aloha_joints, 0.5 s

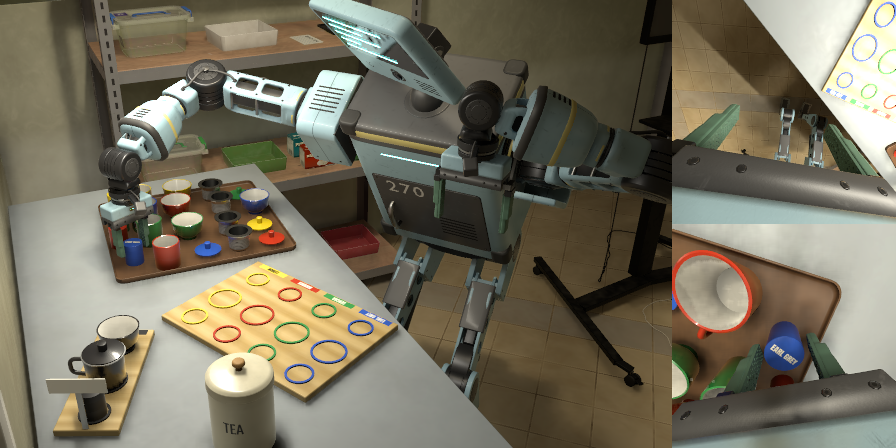R joints -7 108 17 85 107 -68 -80, 456 -592 808, 0 0 -100, 99 -17 0, 57. L joints 149 48 -82 119 -60 105 -104, 392 203 1058, 0 0 -100, 0 -100 0, 110. Torso joints 328. Base. Camera 1515 578 1654, -77 -45 -46, -50 87 0
[2.596, 0.841, -1.429, 2.071, -1.054, 1.830, -1.820, 1.00, -0.127, 1.876, 0.289, 1.490, 1.863, -1.179, -1.397, 0.52, 0.328, 0.000, 0.000, 0.000]

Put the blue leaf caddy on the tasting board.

[2.596, 0.841, -1.429, 2.071, -1.054, 1.830, -1.821, 1.00, -0.129, 1.877, 0.290, 1.488, 1.864, -1.179, -1.398, 0.32, 0.328, 0.000, 0.000, 0.000]
